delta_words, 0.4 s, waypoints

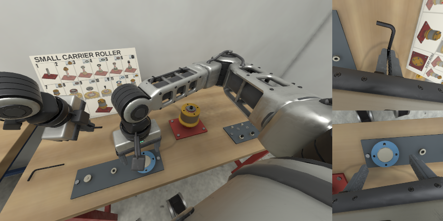R -79 348 156, -6 100 -3, -89 -7 -44, 92. L -259 303 229, -3 92 39, -6 -39 92, 6. Base. Camera 420, 0 70 71, 100 0 0

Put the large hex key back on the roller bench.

R right 3 down 14 near 2 tipaway 2 tipright 3 L left 57 down 47 away 13 tipnear 11 ccw 37 tipright 5 close 6 B500500500
